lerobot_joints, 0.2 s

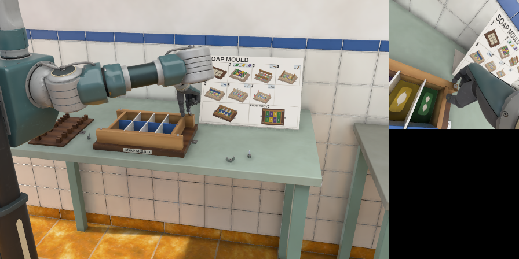R joints 101 50 -116 95 -118 46 -122, 635 -201 92, 0 0 -100, 100 5 0, 19, tips 15 22 124, 16 69 125, 7 43 74, -10 41 66, -21 39 60. Torso joints 704. Base. Camera -637 -881 669, 81 41 -42, 45 -89 -1
{"j1.pos": 100.8, "j2.pos": 49.7, "j3.pos": -116.4, "j4.pos": 95.3, "j5.pos": -117.5, "j6.pos": 46.2, "j7.pos": -121.6, "grip.pos": 20, "thumb_x.pos": 15.1, "thumb_y.pos": 21.9, "thumb_z.pos": 124.4, "index_x.pos": 15.9, "index_y.pos": 69.5, "index_z.pos": 125.5, "middle_x.pos": 6.6, "middle_y.pos": 43.3, "middle_z.pos": 74.0, "ring_x.pos": -9.9, "ring_y.pos": 40.7, "ring_z.pos": 66.4, "little_x.pos": -21.5, "little_y.pos": 38.9, "little_z.pos": 59.6, "t1.pos": 704.4, "forward.pos": 0.0, "left.pos": 0.0, "turn_left.pos": 0.0}

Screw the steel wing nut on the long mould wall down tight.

{"j1.pos": 101.7, "j2.pos": 52.6, "j3.pos": -117.9, "j4.pos": 95.2, "j5.pos": -116.4, "j6.pos": 44.2, "j7.pos": -124.5, "grip.pos": 21, "thumb_x.pos": 14.4, "thumb_y.pos": 22.3, "thumb_z.pos": 124.4, "index_x.pos": 14.8, "index_y.pos": 70.9, "index_z.pos": 125.2, "middle_x.pos": 6.6, "middle_y.pos": 43.6, "middle_z.pos": 73.3, "ring_x.pos": -10.0, "ring_y.pos": 40.7, "ring_z.pos": 66.5, "little_x.pos": -21.3, "little_y.pos": 38.8, "little_z.pos": 59.6, "t1.pos": 705.4, "forward.pos": 0.0, "left.pos": 0.0, "turn_left.pos": 0.0}
